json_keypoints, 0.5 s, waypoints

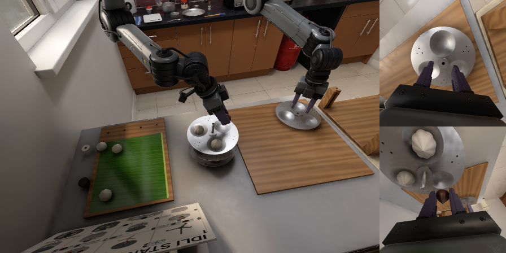R 340 34 147, 8 44 -89, -98 19 0, 32. L 284 391 62, 0 0 -100, 72 70 0, 45. Base. Camera 755 -148 587, -67 10 -74, 20 98 -5
{"right": {"points": [330.3, -19.3, 254.6, 366.0, 28.9, 147.5, 314.7, 38.7, 147.5]}, "left": {"points": [284.1, 391.4, 182.3, 307.6, 413.9, 62.2, 260.8, 368.5, 62.3]}, "base": [0.0, 0.0, 0.000]}

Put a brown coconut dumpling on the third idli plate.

{"right": {"points": [329.6, -20.7, 248.9, 365.4, 27.6, 141.9, 315.2, 37.6, 141.9]}, "left": {"points": [284.4, 391.4, 182.4, 307.9, 413.8, 62.4, 261.1, 368.5, 62.4]}, "base": [0.2, 0.0, 0.000]}
